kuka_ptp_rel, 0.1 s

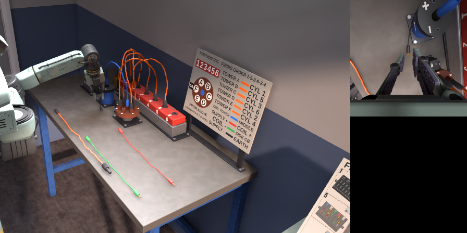R joints -89 93 73 93 -80 -96 97, 662 415 99, 20 22 -95, 97 -19 16, 20. Torso joints 602. Base. Camera 126 -1114 909, 47 73 -50, 86 -51 7

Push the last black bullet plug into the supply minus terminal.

PTP_REL {A1 -0.08, A2 -0.76, A3 0.87, A4 0.26, A5 0.30, A6 0.76, A7 0.28}
